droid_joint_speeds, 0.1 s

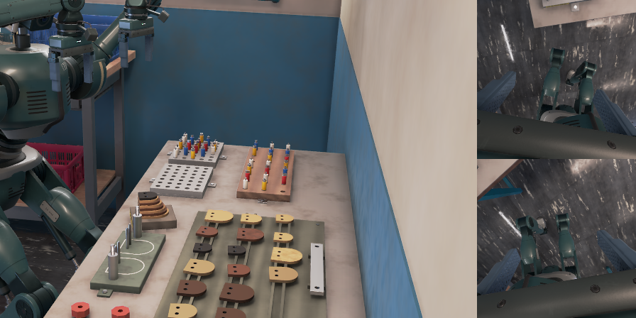R joints 148 37 -106 106 -41 98 -114, 324 -135 247, 0 0 -100, 0 -100 0, 110. L joints 153 39 -110 106 141 -99 63, 316 155 259, 0 0 -100, 0 -100 0, 110. Torso joints 256. Base. Camera 1442 -1407 640, -42 84 -33, 89 46 4

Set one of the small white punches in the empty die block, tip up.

[0.00, 0.01, 0.00, 0.00, 0.00, 0.00, 0.00, 0.00, 0.00, -0.01, 0.00, 0.00, 0.00, 0.00, 0.00, 0.00, 0.000, 0.284, -0.088, -0.03]
